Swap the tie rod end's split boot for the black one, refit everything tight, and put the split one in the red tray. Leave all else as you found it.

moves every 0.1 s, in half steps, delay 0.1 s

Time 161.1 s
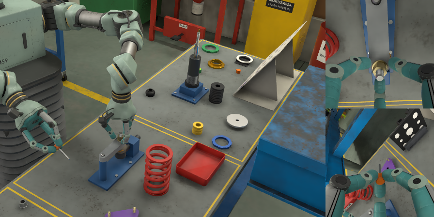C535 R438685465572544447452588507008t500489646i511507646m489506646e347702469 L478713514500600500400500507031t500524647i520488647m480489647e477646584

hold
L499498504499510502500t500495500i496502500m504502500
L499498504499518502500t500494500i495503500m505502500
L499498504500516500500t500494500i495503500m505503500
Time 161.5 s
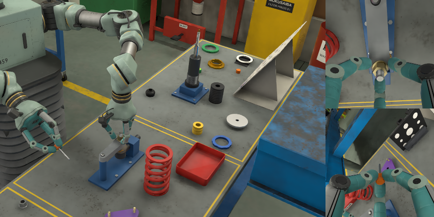C535 R438685465572544447452588507008t500489646i511507646m489506646e347702469 L478713513500600500400500510027t500521647i519489647m481489647e477646584

Lt500494500i495503500m505503500
Lt500494500i495503500m505503500
L499496502500492500500t500499500i495503500m505503500
L499498502500454500500t500496498i495503497m505503497
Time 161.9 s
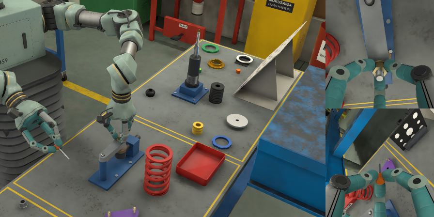C535 R437685465573544447452588507008t500489646i511507646m489506646e347702469 L478713514500600500401500514016t500516648i514492648m486492648e477646584

L499498502500410500500t500493496i491505495m508505495
L499498504500380500500t500491496i491504494m509506494
L499498504498372499500t500490496i488505494m511508494
L499498504498370499500t500489496i488506494m512508494
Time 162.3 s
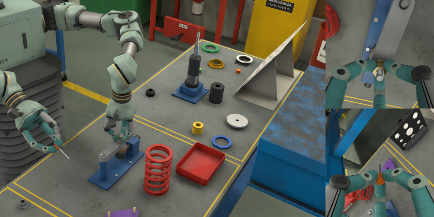C535 R438685465572544447452588507008t500489646i511507646m489506646e347702469 L478713514500600500408500461014t500515647i513493647m487492647e477647584

L499498502500370500500t500488495i487507493m513509493
L499498502500368500500t500488494i485508492m514510492
L499498502500368500500e500522494
L499498504500370500500t500487493i483509491m515511490
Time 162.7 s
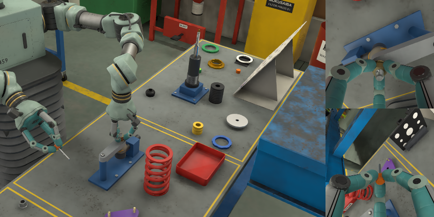C535 R437685465573544447452588507008t500489646i511507646m489506646e347702469 L478713513500600500476500403014t500514647i513493647m487492647e478649584

L499498502500370500500
L499498504500370500500
L499498504500370500500
L499498502500370500500
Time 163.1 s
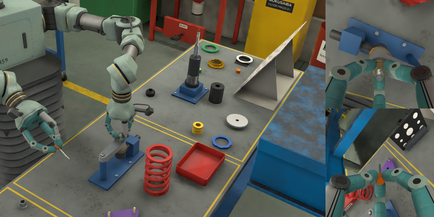C535 R438685465572544447452588507008t500489646i511507646m489506646e347702469 L478713514500600500554500416013t500515647i513493647m487492647e478652584

L499498502500368500500e498524493
L499498502501368498500
L499498502501370498500
L499498502500370500500
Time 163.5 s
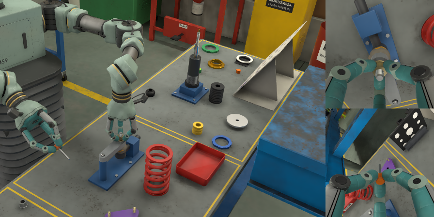C535 R437685465572544447452588507008t500489646i511507646m489506646e347702469 L478713514500600500596500473013t500515647i513493647m487492647e478655584

L499498502498370499500
L499498502500370500500e498532495
L499498502500370500500
L499498502500368500500i483507491m515512491
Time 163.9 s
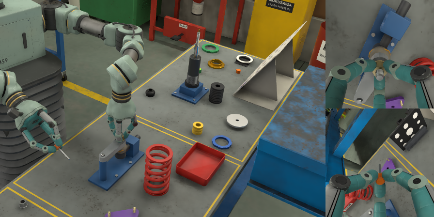C535 R438685465572544447452588507008t500489646i511507646m489506646e347702469 L478713514500600500586500552013t500515647i513493647m487492646e478659584

L499498502501368498500
L499498502501370498500
L499498502500370500500
L499498502500370500500
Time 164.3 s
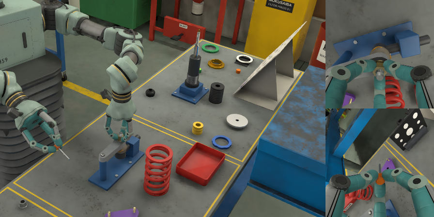C535 R437685465573544447452588507008t500489646i511507646m489506646e347702470 L478713514500600500510500600013t500515647i513493647m487493647e478665583

L499498502500378500500
L499498502500416500500
L499498504500458500500
hold
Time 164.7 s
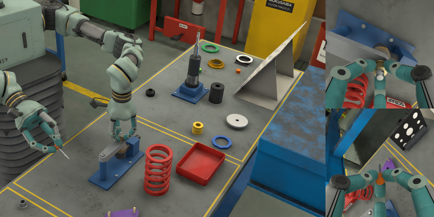C535 R437685465572544447452588507008t500489646i511507646m489506646e347702470 L478713513500600500455500589013t500515647i513493647m487493647e477667583

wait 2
Lt500493497i492504496m508506496
L499498502500508500500t500501500i499500500m501500500
L499498502500546500500t500502500i501499500m499499500
L499498502500588500500t500503500i502499500m498499500
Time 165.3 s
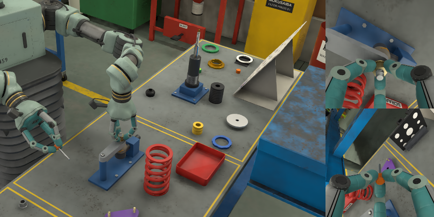C535 R437685465573544447452588507008t500489646i511507646m489506646e347702470 L478713513500600500454500589015t500516647i513492647m486493647e477668583

L500498504500618500500t500503500i503498500m497498500
L499498504500626500500t500507499i507497499m494496499
L499496504500628500500t500505499i507497499m495496499e500482500
L499498502499628502500
